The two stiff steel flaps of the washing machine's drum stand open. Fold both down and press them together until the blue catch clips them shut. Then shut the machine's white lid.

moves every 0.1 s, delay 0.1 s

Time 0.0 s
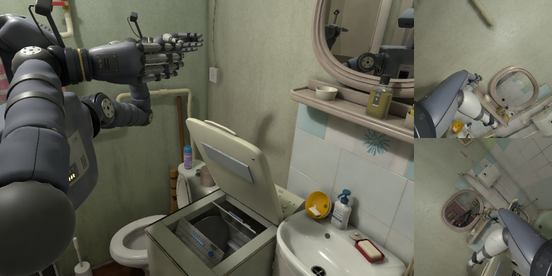C525 R472522404548505587587492452096t515488623i521606624m504606625r487607622l472604602e453552306 L484529515587496450450506413096t515512623i521394624m504394625r487393622l472396602e428610540

hold
L497506502501501501500
L493515506503502503500
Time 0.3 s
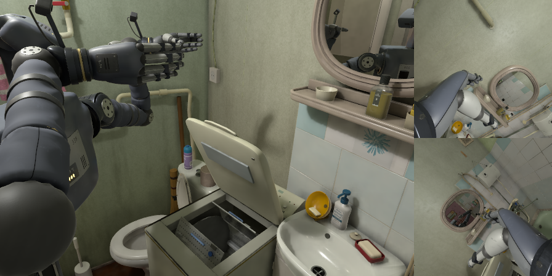C525 R472522404548505587587492452096t515488623i521606624m504606625r487607622l472604602e453552306 L483530515586496450450506414096t515512623i521394624m504394625r487393622l472396602e428611540

L488526512506504505500
L484537517509506507500
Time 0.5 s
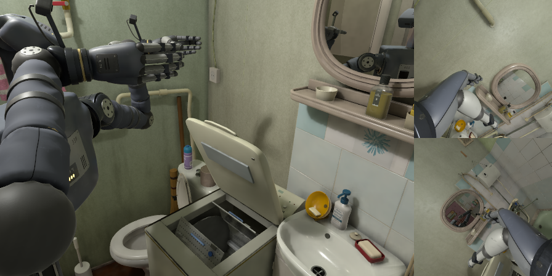C525 R472522404548505587587492452096t515488623i521606624m504606625r487607622l472604602e453552306 L481535517585501447447508415096t515512623i521394624m504394625r487393622l472396602e429616537

L482543519509507509500
L481546519509507511500e485527486
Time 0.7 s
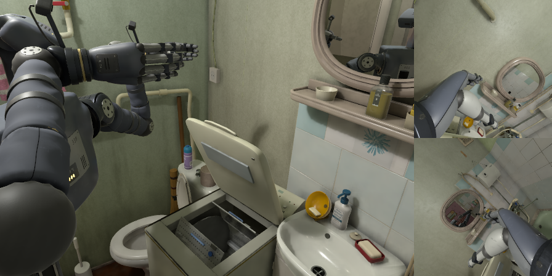C525 R472522404548505587587492452096t515488623i521606624m504606625r487607622l472604602e453552306 L476547522581513443441510420096t515512623i521394624m504394625r487393622l472396602e429623533

L482546517509507513500e467523492
L482547516508506514500e454520494
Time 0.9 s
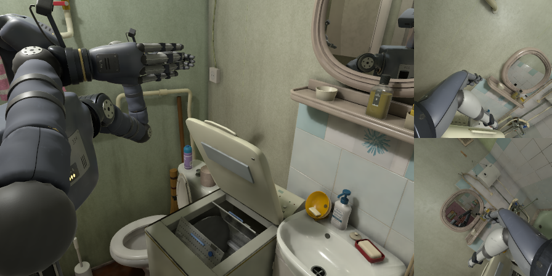C525 R472522404548505587587492452096t515488623i521606624m504606625r487607622l472604602e453552306 L472558525576524440437509423096t515512623i521394624m504394625r487393622l472396602e422629531

L482547515508506514500e448517494
L483547514508507514500e444512493
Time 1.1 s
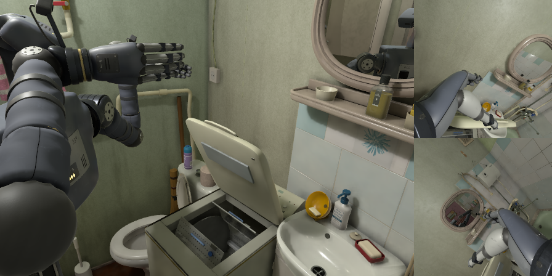C525 R472522404548505587587492452096t515488623i521606624m504606625r487607622l472604602e453552306 L469566528572532439433507426096t515512623i521394624m504394625r487393622l472396602e411633529

L485548512507507515500e442506492
L487549510507506516500e447502490
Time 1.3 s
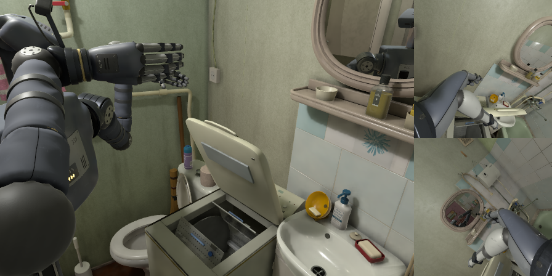C525 R472522404548505587587492452096t515488623i521606624m504606625r487607622l472604602e453552306 L464580531563546437428502430096t515512623i521394624m504394625r487393622l472396602e399634527

L488550508508505517500e452499490
L489551506508505517500e459497490
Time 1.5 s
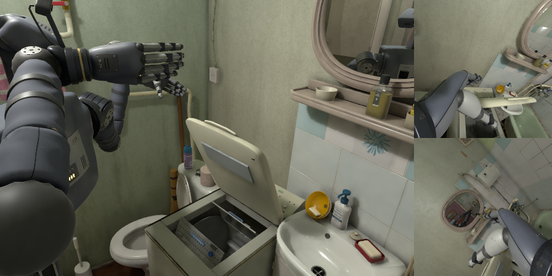C525 R472522404548505587587492452096t515488623i521606624m504606625r487607622l472604602e453552306 L462588532556554437426498433096t515512623i521394624m504394625r487393622l472396602e389634525

L491551504507505517500e460494490
L492551502507505517500e467493490
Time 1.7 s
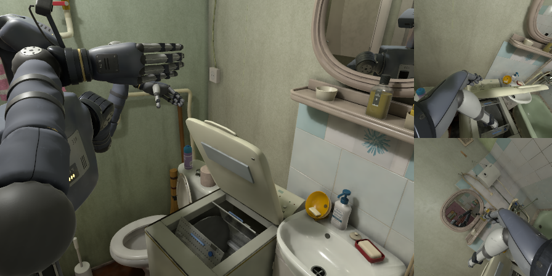C525 R472522404548505587587492452096t515488623i521606624m504606625r487607622l472604602e453552306 L459602533544566438424490436096t515512623i521394624m504394625r487393622l472396602e380634523

L494552499508504518500
L496553495508504517500
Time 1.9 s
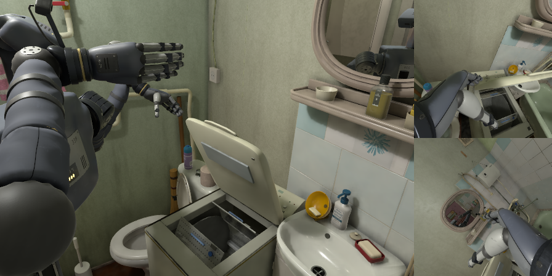C525 R472522404548505587587492452096t515488623i521606624m504606625r487607622l472604602e453552306 L458611533535572440424485437096t515512623i521394624m504394625r487393622l472396602e375633520

L498552492508504517500
L500552489509503516500
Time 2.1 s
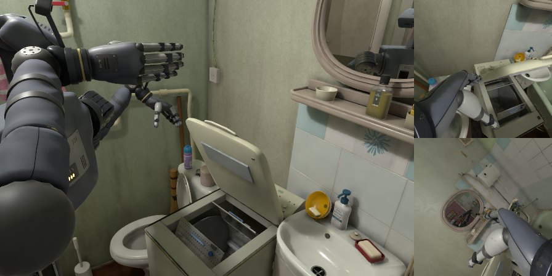C525 R472522404549505587587492452096t515488623i521606624m504606625r487607622l472604602e453552306 L457625531521581445424478439096t515512623i521394624m504394625r487393622l472396602e372633518

L501552487510503515500
L503551484510503514500
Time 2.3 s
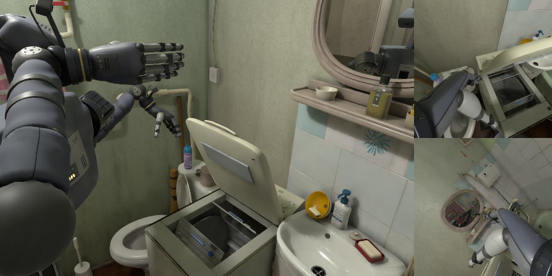C525 R472522404549505587587492452096t515488623i521606624m504606625r487607622l472604602e453552306 L457634529513585449425475439096t515512623i521394624m504394625r487393622l472396602e369633516

L505550480510502513500
L507549477511502512500
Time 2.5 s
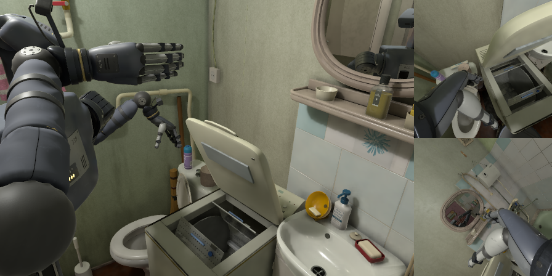C525 R472522404549505587587492452096t515488623i521606624m504606625r487607622l472604602e453552306 L458648524501590457427471438096t515512623i521394624m504394625r487393622l472396602e368632515

L509547474511502511500e505507496
L511546472512502509500e510511496
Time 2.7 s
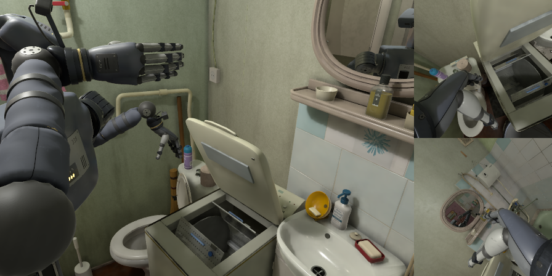C525 R472522404549505587587492452096t515488623i521606624m504606625r487607622l472604602e453552306 L459656520495592462428470437096t515512623i521394624m504394625r487393622l472396602e369634515

L513544469513501507500
L514542467513501505500
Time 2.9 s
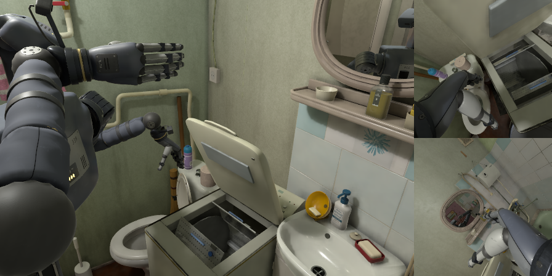C525 R472522404549505587587492452096t515488623i521606624m504606625r487607622l472604602e453552306 L461666514489595471429472435096t515512623i521394624m504394625r487393622l472396602e371636514

L515541465514502502500
L516540464515502500500
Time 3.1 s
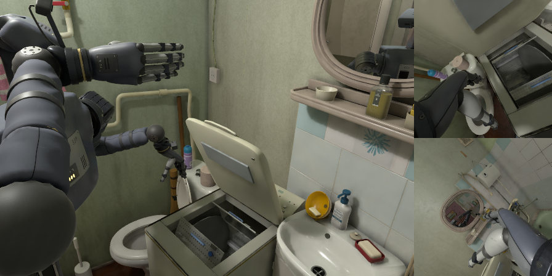C525 R472522404549505587587492452096t515488623i521606624m504606625r487607622l472604602e453552306 L465675507487597481429477433096t515512623i521394624m504394625r487393622l472396602e375639513

L516537462515502497500
L517534461515503494500
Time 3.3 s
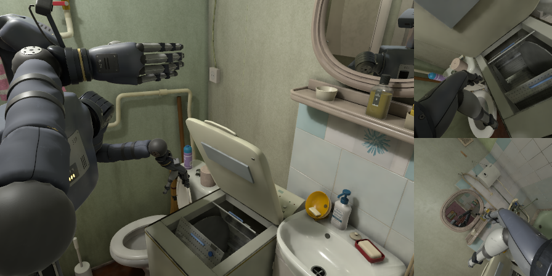C525 R472522404549505587587492452096t515488623i521606624m504606625r487607622l472604602e453552306 L468683500488599492428486432096t515512623i521394624m504394625r487393622l472396602e379644509

L515530463515503491500
L513524467515504488500
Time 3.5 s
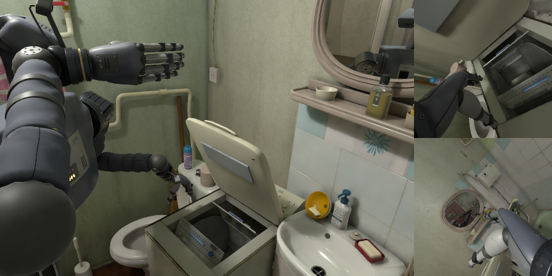C525 R472522404549505587587492452096t515488623i521606624m504606625r487607622l472604602e453552306 L472689492494600503426498433096t515512623i521394624m504394625r487393622l472396602e381648503

L510518474513504486500
L507513481511504485500e492502487
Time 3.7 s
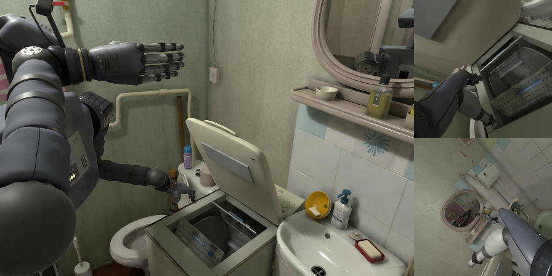C525 R472522404549505587587492452096t515488623i521606624m504606625r487607622l472604602e453552306 L475694486507599516424515437096t515512623i521394624m504394625r487393622l472396602e380650498

L504509487509504484500e488497494
L501506493507504483500e485494497
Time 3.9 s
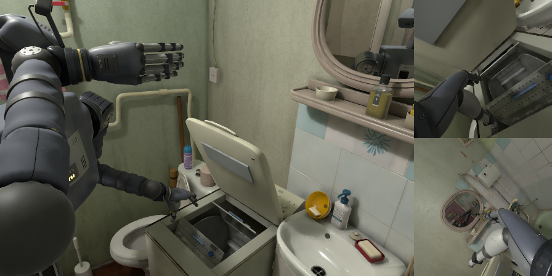C525 R472522404548505587587492452096t515488623i521606624m504606625r487607622l472604602e453552306 L477695484516597520424525439096t515512623i521394624m504394625r487393622l472396602e378650497

L499503497506504485500e485494499
L499501499504503488500
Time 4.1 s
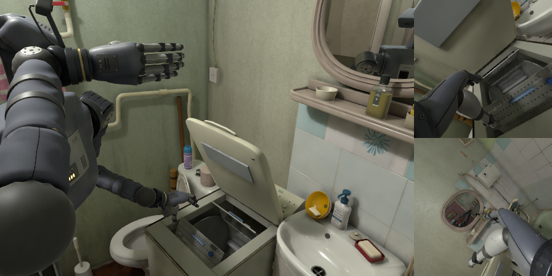C525 R472522404548505587587492452096t515488623i521606624m504606625r487607622l472604602e453552306 L477696483527593524426536443096t515512623i521394624m504394625r487393622l472396602e375648496

L499501499502502493500
L499501500501501497500
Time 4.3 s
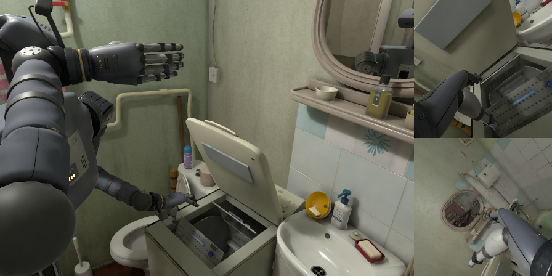C525 R472522404548505587587492452096t515488623i521606624m504606625r487607622l472604602e453552306 L477696483533591525428542445096t515512623i521394624m504394625r487393622l472396602e373648496

hold
hold
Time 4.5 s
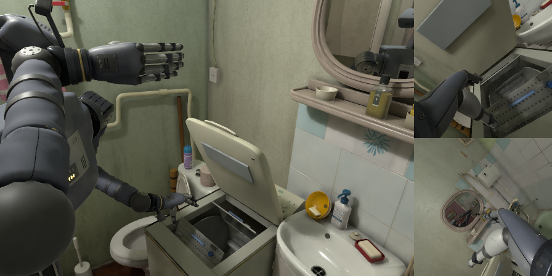C525 R472522404549505587587492452096t515488623i521606624m504606625r487607622l472604602e453552306 L477696483534591525428543445096t515512623i521394624m504394625r487393622l472396602e373648497

L507507505
L514516511
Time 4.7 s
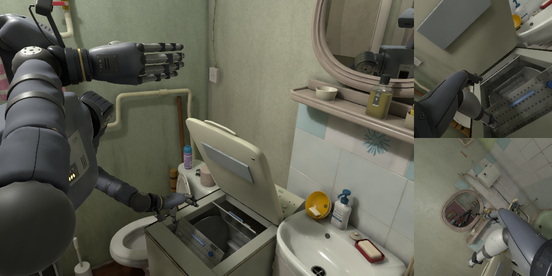C525 R472522404549505587587492452096t515488623i521606624m504606625r487607622l472604602e453552306 L478697484534591526428543445096t515512623i521394624m504394625r487393622l472396602e374648497

L521526516
L526532519500501500500
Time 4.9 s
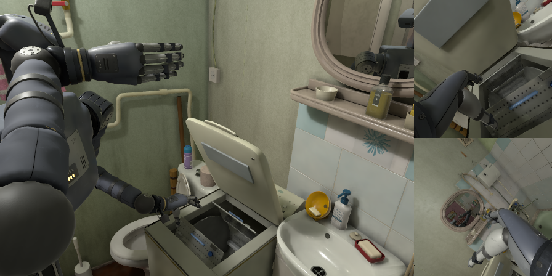C525 R472522404549505587587492452096t515488623i521606624m504606625r487607622l472604602e453552306 L482703487534591526428543445096t515512623i521394624m504394625r487393622l472396602e377650497

L526530520
L523526519e523506504
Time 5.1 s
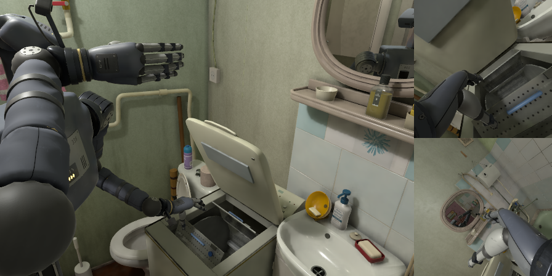C525 R472522404549505587587492452096t515488623i521606624m504606625r487607622l472604602e453552306 L488709491534590526427543446096t515512623i521394624m504394625r487393622l472396602e383651497

L521523517500500499500e522505503
L520523517501500499500e522506501
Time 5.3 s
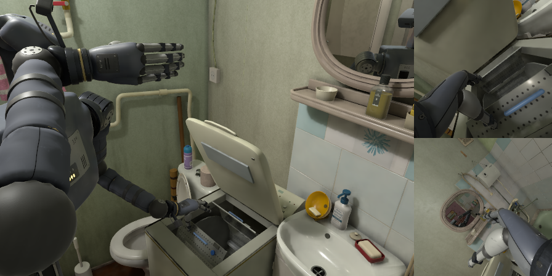C525 R472522404549505587587492452096t515488623i521606624m504606625r487607622l472604602e453552306 L492714495535590525428543446096t515513623i521394624m504394625r487393622l472396602e387652498

L518525516501500499500e521506498
L516527514501500499500e521506495
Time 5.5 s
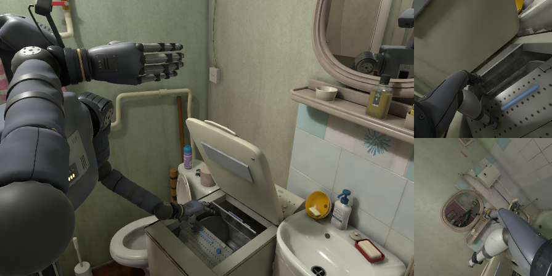C525 R472522404549505587587492452096t515488623i521606624m504606625r487607622l472604602e453552306 L496720499535590526428544446096t515512623i521394624m504394625r487393622l472396602e392654498

L512525510501500499500e518505494
L508520506501500499500
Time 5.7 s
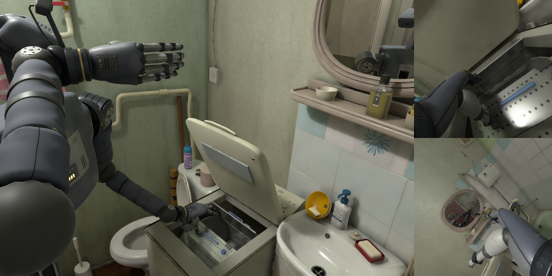C525 R472522404549505587587492452096t515488623i521606624m504606625r487607622l472604602e453552306 L499725501536589527428545447096t515512623i521394624m504394625r487393622l472396602e396655497

L505502504
L504483503501500499500
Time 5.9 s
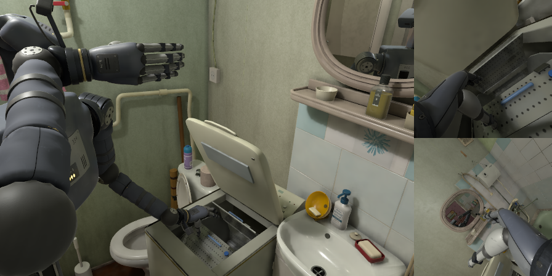C525 R472522404549505587587492452096t515488623i521606624m504606625r487607622l472604602e453552306 L501727502536589527428545447096t515512623i521394624m504394625r487393622l472396602e398655496

L506471505
L510469508500500499500
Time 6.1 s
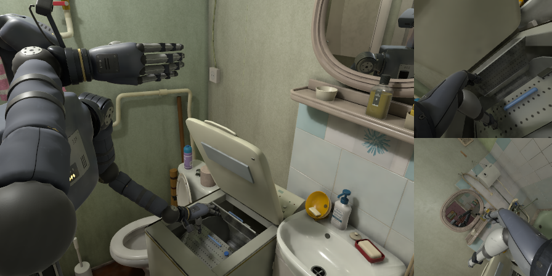C525 R472522404548505587587492452096t515488623i521606624m504606625r487607622l472604602e453552306 L502721503537589528429546447096t515512623i521394624m504394625r487393622l472396602e397654498

L516478513500500499500
L519493516
